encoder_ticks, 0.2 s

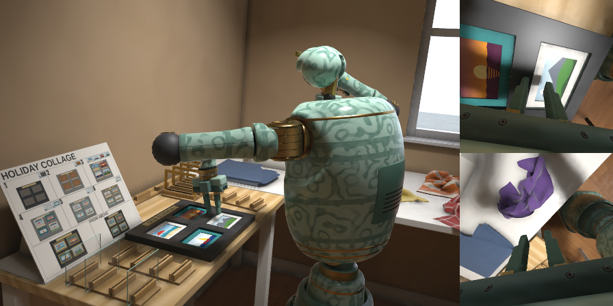R joints 103 84 -55 129 -136 161 -93, 321 -370 306, -1 1 -100, -96 29 1, 26. L joints 93 51 -101 119 -119 93 -31, 385 196 43, -20 -7 -98, -92 -32 21, 26. Torso joints 255. Base. Camera -608 1219 605, 65 -72 -24, -73 -68 6
3215,3006,1425,3517,499,3884,985,26,3105,2626,900,3407,696,3109,1699,26,255,0,0,2048

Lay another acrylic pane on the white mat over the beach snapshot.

3215,3006,1425,3517,499,3885,984,26,3112,2641,899,3416,696,3114,1692,26,255,0,0,2048
